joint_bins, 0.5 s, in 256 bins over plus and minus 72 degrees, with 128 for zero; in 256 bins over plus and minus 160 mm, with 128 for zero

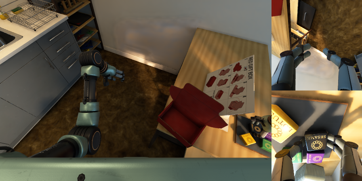R joints 2 53 48 51 -60 -12, 335 -724 849, 4 -18 -98, 94 -33 10, 55, tips 0 -37 146, 12 35 147, -12 35 147. L joints 22 -9 96 11 -100 -88, 576 105 1030, 28 -34 -90, 11 94 -33, 33, tips 0 26 145, 12 -24 147, -12 -25 147. Torso joints 858. Base. Head 0 57. Camera 123 -2 1606, 54 0 -84, 0 -100 0

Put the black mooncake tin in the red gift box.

125 130 132 130 127 130 79 128 133 126 128 125 127 128 125 127 128 128 128 128 128 128 68 128 128 128 128 128 128 128 128 128 128 128 128 128 128 128
